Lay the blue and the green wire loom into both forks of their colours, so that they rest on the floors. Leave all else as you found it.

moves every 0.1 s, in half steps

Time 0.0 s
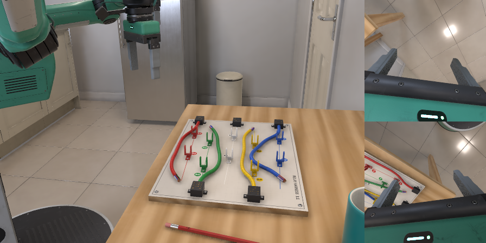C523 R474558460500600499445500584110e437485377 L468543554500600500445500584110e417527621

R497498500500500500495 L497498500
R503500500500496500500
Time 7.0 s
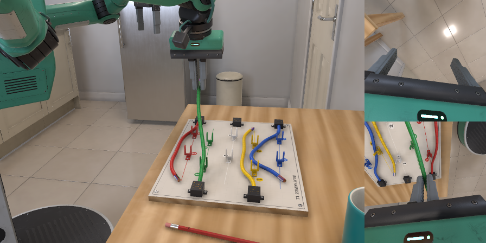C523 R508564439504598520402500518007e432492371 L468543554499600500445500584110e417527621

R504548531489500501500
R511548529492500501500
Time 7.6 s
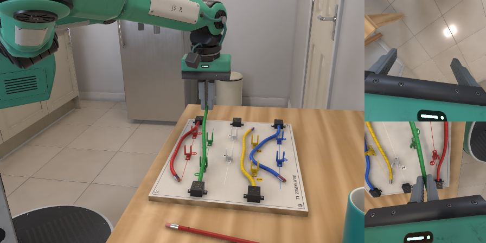C523 R513579445501600510402499518007e447500374 L468543554500600500445500584110e417527621

R517538511493500499500
R511536509493500499500
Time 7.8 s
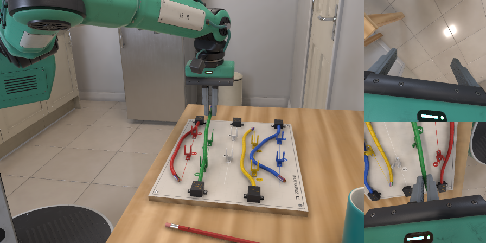C523 R515583446501600507402500518007e452503375 L468543554500600500445500584110e417527621

R507534508493500499500
R502534507494500501500
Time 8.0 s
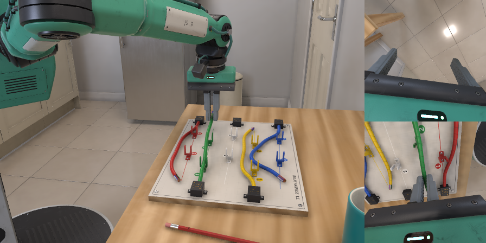C523 R515586446501600505402500518007e454507376 L468543554500600500445500584110e417527621

R499534507494498501500
R499532507494498501500
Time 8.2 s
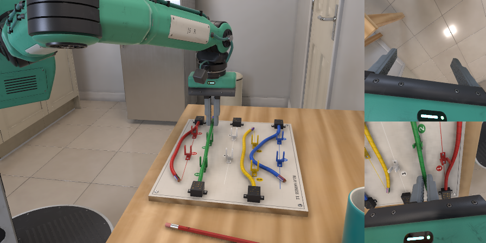C523 R516590446500600502402500517007e457511376 L468543554500600500445500584110e417527621

R498528506496500499500
R498516506
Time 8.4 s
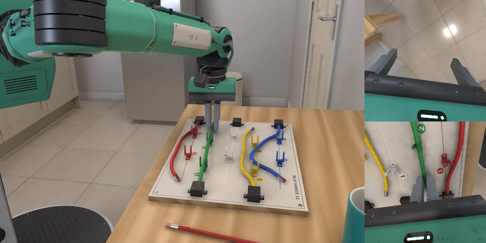C523 R516593446500600500402500518007e458514376 L468543554500600500445500584110e417527621

R498504506500500500500
hold
